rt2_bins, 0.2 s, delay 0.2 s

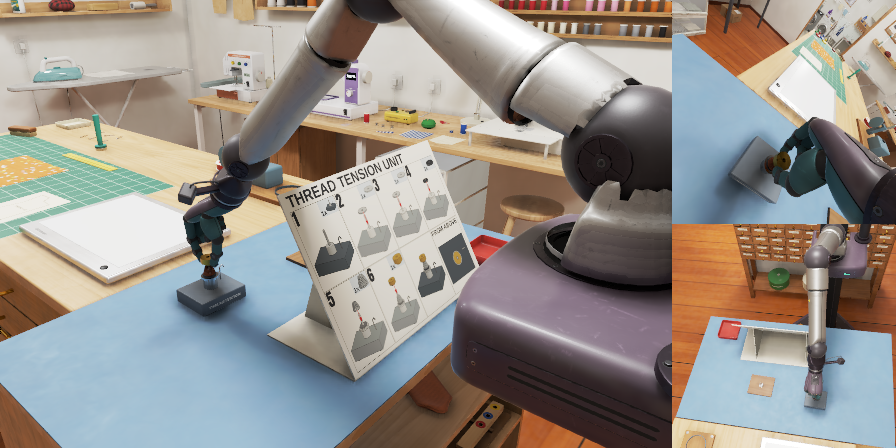R 723 3 92, -2 -1 -100, 100 4 -2, 10, tips 15 30 123, 15 66 126, 7 45 63, -10 41 57, -22 41 51. Base. Camera -49 541 546, 60 -70 -39, -76 -65 -1

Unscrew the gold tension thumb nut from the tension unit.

0 129 127 128 128 127 189 255 128 128 128 128 128 128 128 128 128 128 128 128 128 128 128 128 128 128
